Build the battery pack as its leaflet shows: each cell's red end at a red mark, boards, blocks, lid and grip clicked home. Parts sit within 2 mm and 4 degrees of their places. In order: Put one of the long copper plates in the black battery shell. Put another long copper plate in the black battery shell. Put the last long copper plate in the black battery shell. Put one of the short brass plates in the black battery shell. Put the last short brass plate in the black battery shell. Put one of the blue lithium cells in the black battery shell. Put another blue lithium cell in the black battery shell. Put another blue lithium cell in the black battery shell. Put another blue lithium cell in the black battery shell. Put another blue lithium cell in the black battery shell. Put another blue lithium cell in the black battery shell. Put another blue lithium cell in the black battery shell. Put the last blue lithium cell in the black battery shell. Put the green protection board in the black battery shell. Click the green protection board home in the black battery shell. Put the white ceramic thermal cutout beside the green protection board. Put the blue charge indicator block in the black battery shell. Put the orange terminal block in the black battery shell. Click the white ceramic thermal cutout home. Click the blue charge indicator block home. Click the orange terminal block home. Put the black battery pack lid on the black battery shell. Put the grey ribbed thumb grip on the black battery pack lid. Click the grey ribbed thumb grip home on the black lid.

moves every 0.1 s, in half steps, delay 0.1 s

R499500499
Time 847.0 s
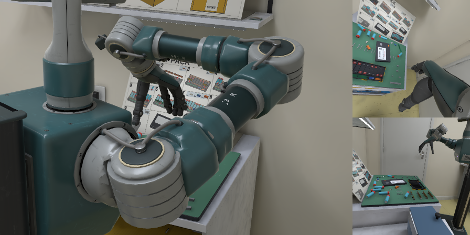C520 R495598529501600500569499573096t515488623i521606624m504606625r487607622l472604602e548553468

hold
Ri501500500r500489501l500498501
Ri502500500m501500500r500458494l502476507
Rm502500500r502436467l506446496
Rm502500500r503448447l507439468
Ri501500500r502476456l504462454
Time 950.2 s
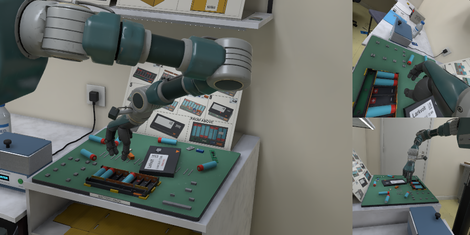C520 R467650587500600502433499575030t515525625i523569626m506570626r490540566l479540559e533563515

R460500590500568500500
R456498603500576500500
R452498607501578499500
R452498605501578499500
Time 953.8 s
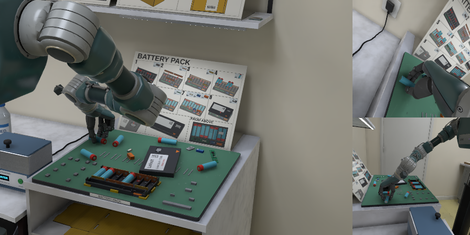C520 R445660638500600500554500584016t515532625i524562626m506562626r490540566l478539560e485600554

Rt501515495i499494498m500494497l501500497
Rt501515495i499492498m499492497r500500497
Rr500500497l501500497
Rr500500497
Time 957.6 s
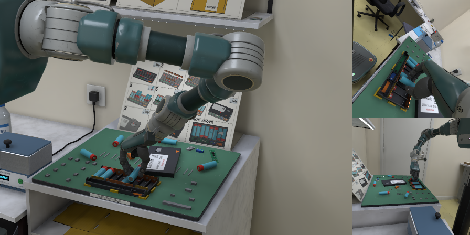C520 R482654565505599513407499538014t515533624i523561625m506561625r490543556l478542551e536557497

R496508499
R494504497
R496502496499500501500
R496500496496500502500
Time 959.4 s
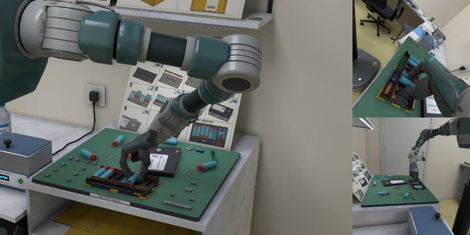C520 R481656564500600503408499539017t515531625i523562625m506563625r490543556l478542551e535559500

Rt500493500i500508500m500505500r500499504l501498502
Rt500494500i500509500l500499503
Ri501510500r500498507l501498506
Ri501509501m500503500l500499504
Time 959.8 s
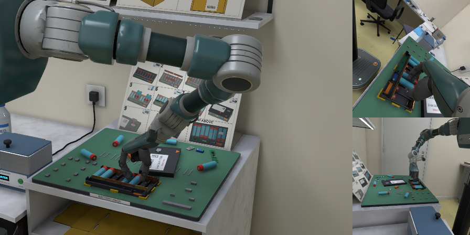C520 R482656564501600503408499539026t515526625i523566624m506567625r490542559l478541553e535559500

Ri501509501r500500503
Rr500500502l500500502
Ri501509502r500500502
R494498500m500499500
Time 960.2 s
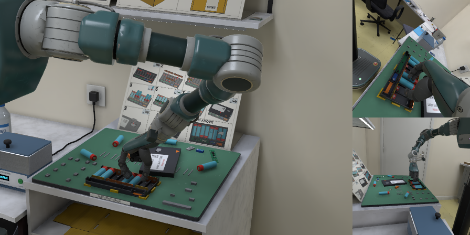C520 R482656564500600503408499539030t515524625i523568624m506570625r490541563l478540557e535559500

R496494499m500499500r500500502l500500501e501492501
R496488499i501507502r500499501
R497482500i500497500
R499480499i500494499l501499501
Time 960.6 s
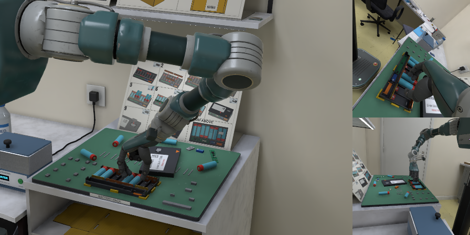C520 R481655564500600503408499539034t515524625i524576626m506569625r490541566l478540559e536557500

R504480501500502500500i499493499
R516480509500506500500
R538484523499512501500i500498500
R563492541499520501500
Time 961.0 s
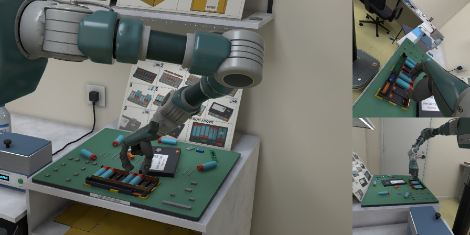C520 R483650565500600503409499541031t515524625i524570625m506569625r490540566l479539559e536556498

R588500552499528499500
R605500562499532499500
R611498568500532500500e500500524
R610498566500534500500
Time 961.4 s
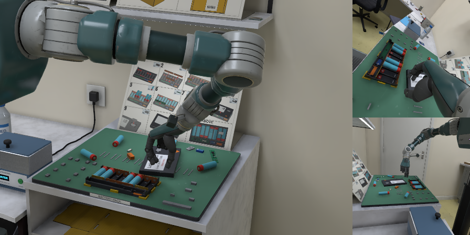C520 R502650576500600501418500557030t515524625i524569625m506569625r490540566l479539560e536556498

R601498561499532499500
R588498552499526499500
R569500543501522499500
R548506530501516499500
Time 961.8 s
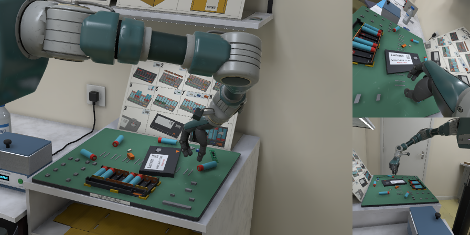C520 R525650590500600500433500575030t515524625i524569625m506569625r490540566l479539560e535558506

R529510518499510499500
R515516508
R506516503501502499500
R500510500
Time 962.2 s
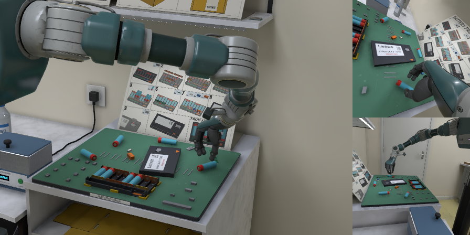C520 R533652595500600500440500580030t515524625i524569625m506569625r490540566l479539560e534561510

hold
hold
R496498499
hold
hold
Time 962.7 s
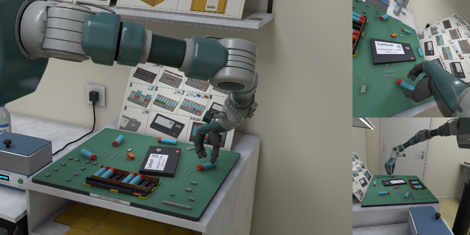C520 R533654595500600500440500580030t515524625i524569625m506569625r490540566l479539560e534562511

R496510499t500502500i500499500
R496522499t501507499i499497500m500498500r500501499l500500499
R496526499t500503500i500498500r500501500l500501500e495514517
R497524497t500504499i500498500l500501500
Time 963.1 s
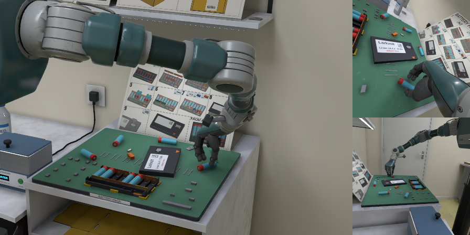C520 R533657595500600500440500580025t515528624i523567625m506568625r490540565l479539559e534563511

R497516500t500499500m500499500r500500501l500500501
R497510497t500499500
hold
hold
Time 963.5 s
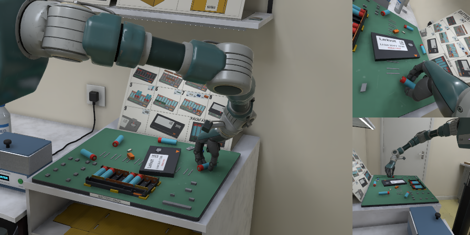C520 R533660595500600500440500580024t515528624i524566625m506567625r490540566l479539560e533565513

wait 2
Rt500504500i500495500m500496500
hold
Ri500495500m500495500
Rt500504500i500494500m500495500
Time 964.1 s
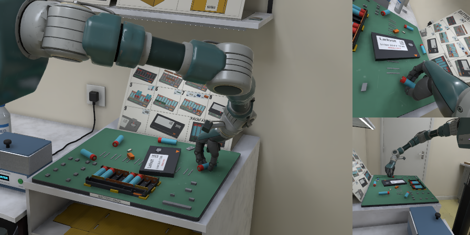C520 R533660595500600500440500580018t515530624i524562626m506563625r490540566l479539560e533565513

Rt500499500i500499500
Rt500501500i500498500m500499500
Rt500507498i499497499m500499499r500500499l500500499
Rt501513497i499494498m500497498r500500497l501500497
Rt501516495i499493497m500494497
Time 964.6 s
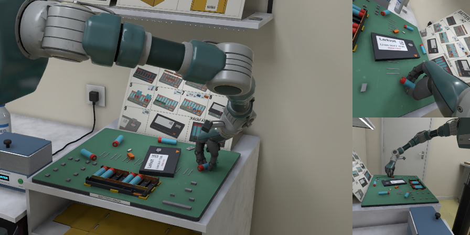C520 R533660595500600500440500580016t515530625i524560626m506561625r490540566l479539560e533565513

R497500500i499492497r500500497
Ri498491497m499493497r500500497l501500497
Rr500500497
Rt502514496r500500497
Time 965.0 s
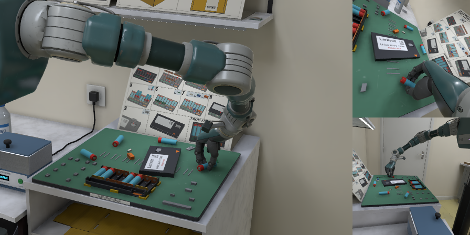C520 R533660595500600500440500580014t515532624i524560625m506561625r490540562l479539556e533565513

Ri499492498r500500497l500500498
hold
R497492497m500494498r500501497l500501498
R497480497
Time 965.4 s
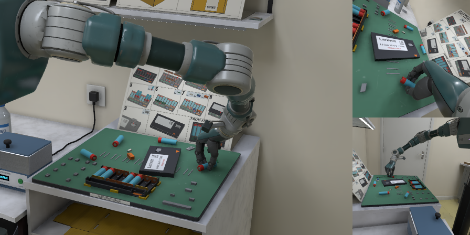C520 R533660595500600500440500580014t515532624i524559626m506560625r491540559l479539553e533565513

R493464496
R485450489501496499500r499501499l500501499
R467452473501488499500
R444466455501478496500
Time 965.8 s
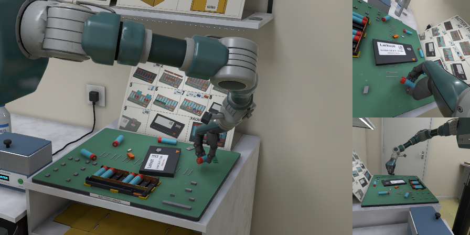C520 R531652593501600501439499579014t515532624i524560626m506560625r490541557l479541552e534561510

R424482437505472494500r500501499l500501499e506480452
R410494427507466495500e504480447
R404498422507464495500
R404500422507464495500
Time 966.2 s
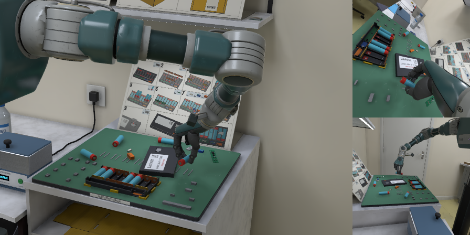C520 R514649579504600505422500563014t515532624i524560626m506560625r490542556l478542551e536556499

R413498427507466495500
R423500436505470497500
R438502450504478498500
R454506464503484500500
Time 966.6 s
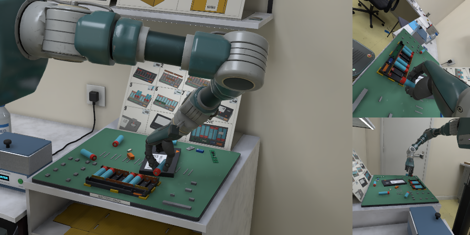C520 R497649565506599512410500543014t515532624i524560626m506560625r490542556l478542551e535555489

R469510478500490500500
R484514488500494500500
R491514495
R496508499
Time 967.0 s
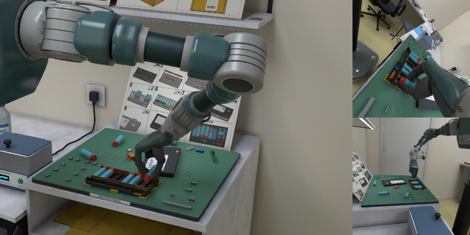C520 R492652561505599513407500537014t515532624i524560626m506560625r490542556l478542551e535556488

R497504497
hold
hold
R497498500
hold
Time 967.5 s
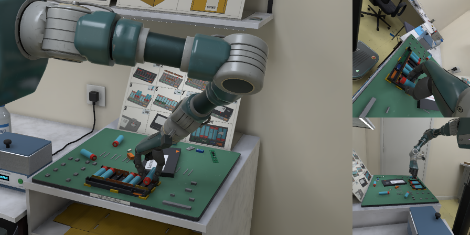C520 R492653561505599513407500537014t515532624i524560626m506560625r490542556l478542551e535556488

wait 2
R497504500499502501500
R496508502499502504500e500502508
R496508499e500500508
R496508499500502500500
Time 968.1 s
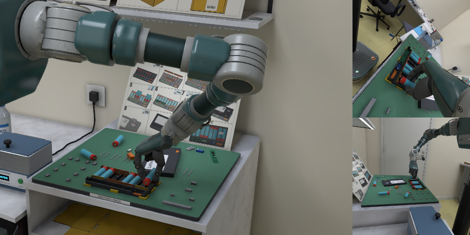C520 R492654561503599513407498537014t515532624i524560626m506560625r490542556l478542551e535556489

R496504496
R494502495497500500500
R496502496496500502500
R497502497495500503500
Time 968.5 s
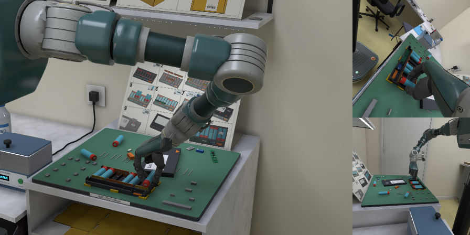C520 R491656560503599512408498538014t515532624i524560626m506560625r490542556l478542551e535556490

R497500500492500503500
R499500501490500502500
R499502501492500503500
R497504500492500503500
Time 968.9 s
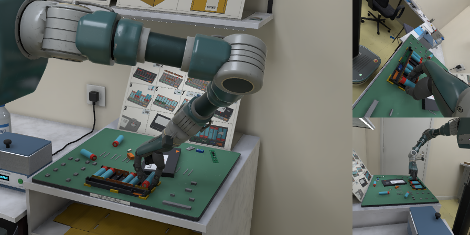C520 R491656560501600506408498538014t515532624i524560626m506560625r490542556l478542551e535557492

R497506500493500502500
R497506503496500502500
R499504501496500502500
hold
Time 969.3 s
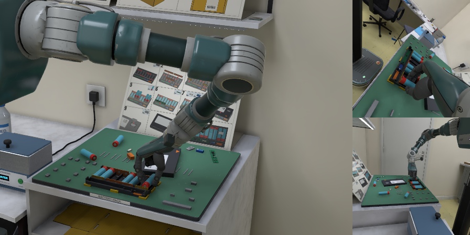C520 R491658560498600501408498538014t515532624i524560626m506560625r490542556l478542551e535558495

R497498500
hold
hold
hold
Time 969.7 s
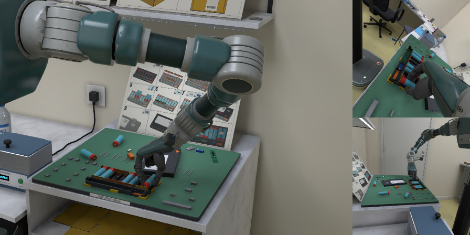C520 R491658561498600500408498538014t515532624i524560626m506560625r490542556l478542551e535558496

Rt501507499i499496499m500497499
Rt501500500i500499500m500499500
Rt500499500i500501500m500501500
Rt500499500i500502500m500502500
Rt500499500i500503500m500503500
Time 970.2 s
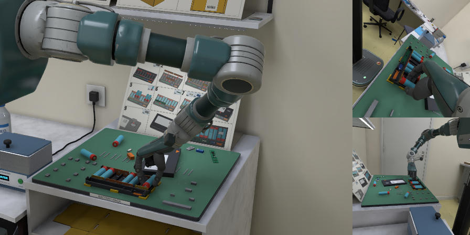C520 R491658561498600500408498538017t515529625i524561626m506561625r490542556l478542551e535558496

Rt500498500i500503500m500503500
Rt500494500i500508500m500507500r500500503l500499503
Rt500495500r500499504
Rr500498508l501498506
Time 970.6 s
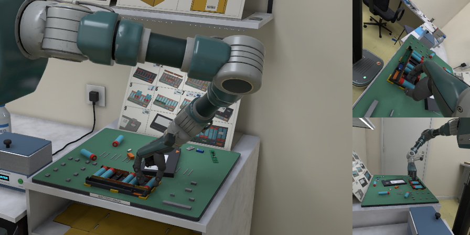C520 R491658561498600500408498538026t515526625i524566626m506567625r490542558l478541552e535558496

Rl500499503
Ri500500499l500500503
Rr500500502l500500502
Rr500500502
R497496497
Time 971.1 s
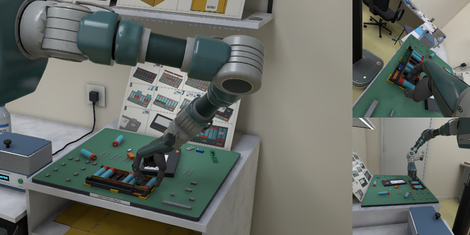C520 R491658561498600500408498538031t515524625i524569625m506569625r490540565l478540558e535558496

R497492497l500500501
R497486500
R497480500
R496478499l501499501
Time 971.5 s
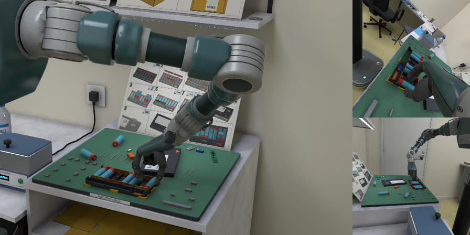C520 R491656561498600500408498538031t515524625i524569625m506569625r490540566l478540559e535558495

R490474505500494500500
R480472517500488500500
R461476535499476499500
R441488554499462499500e497508594
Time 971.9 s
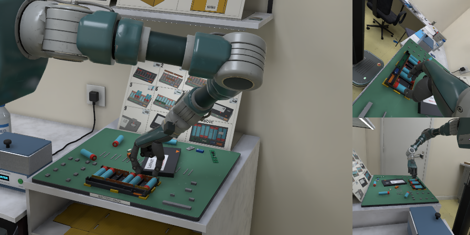C520 R489650563498600500405498532031t515524625i524569625m506569625r490540566l479539560e536556495

R423496571500452500500e487516623
R414498578501444499500e472522636
R409498580501442499500e457522641
R409498580501442499500e440522642
